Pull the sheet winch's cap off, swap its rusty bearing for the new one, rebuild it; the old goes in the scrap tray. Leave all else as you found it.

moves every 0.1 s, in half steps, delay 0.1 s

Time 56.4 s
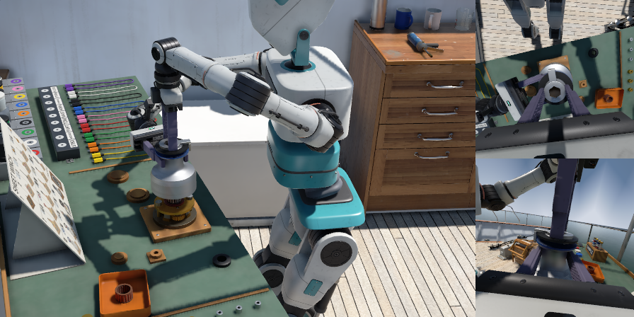C530 R460729638549502413413500451058e468711758 L457718642501600500530500404052e508655587

R501524499
R501526499e502508493
R500530500 L504504502500496500500
R501534501 L507512502500494500500
R501540501 L508518500500494500500
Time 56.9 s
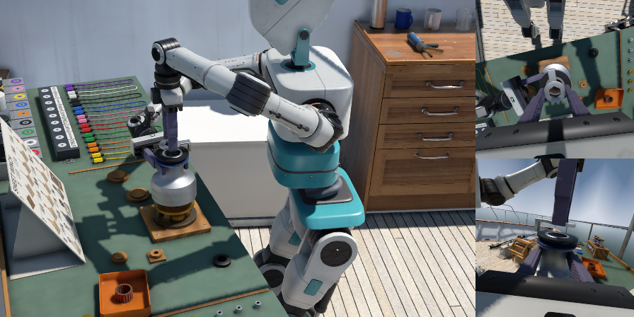C530 R460736638549501413413500451058e468714756 L457719642501600500531500405052e508655586

R500540500 L509522498500492500500
R501532499500500500500 L507524499e503502495
R501524499 L504526502e500502497
R501518501 L501528501
R501518501 L501530501
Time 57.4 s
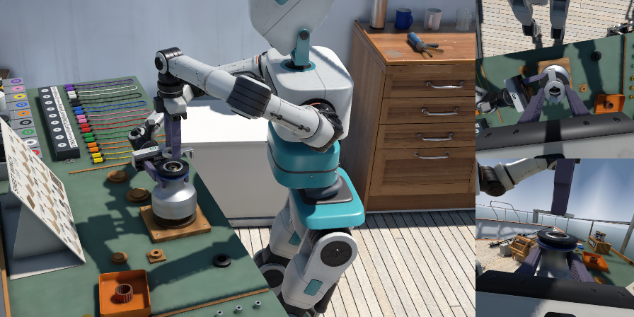C530 R460746637549502413413500451058e469719754 L459725641500600500535500406052e508656585

R501516499 L501530499
R501512499 L501528499
R501506501 L501518501
L501506501
hold
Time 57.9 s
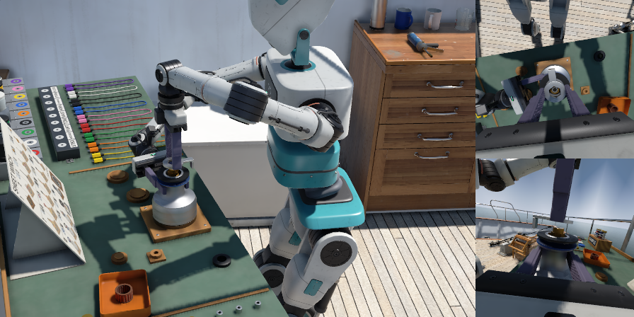C530 R461751637549502413413500451058e470722752 L459733641501600500535500406052e507659584

R500498500 L500500500
hold
hold
L500508500
L501520499
L501524499
